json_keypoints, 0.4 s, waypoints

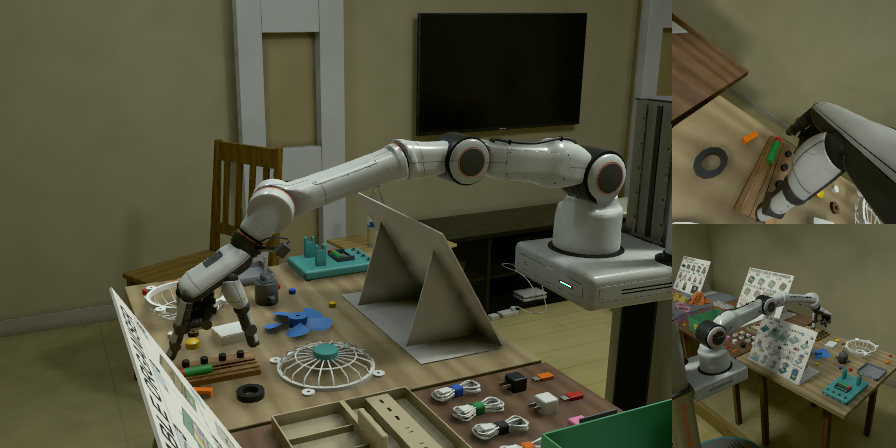R 956 79 65, 2 0 -100, 100 6 2, 96, tips 21 -15 175, 21 143 178, 9 62 105, -14 57 94, -30 55 85. Base. Camera 1102 1332 631, -29 -92 -26, -95 31 -1
{"arm": {"points": [953.5, 78.9, 185.4, 898.0, 74.9, 64.3, 1013.9, 82.4, 66.6], "thumb": [21.4, -15.3, 175.2], "index": [21.2, 142.6, 178.0], "middle": [8.8, 61.9, 105.3], "ring": [-13.7, 57.3, 93.9], "little": [-30.0, 55.3, 84.8]}, "base": [0.0, 0.0, 0.000]}

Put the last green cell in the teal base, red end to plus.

{"arm": {"points": [957.1, 90.7, 158.6, 902.4, 86.3, 36.9, 1019.1, 93.8, 40.4], "thumb": [21.4, -15.7, 175.6], "index": [21.1, 148.4, 175.8], "middle": [8.8, 61.9, 105.4], "ring": [-13.8, 57.3, 94.0], "little": [-30.4, 55.2, 84.6]}, "base": [0.2, 0.1, 0.000]}
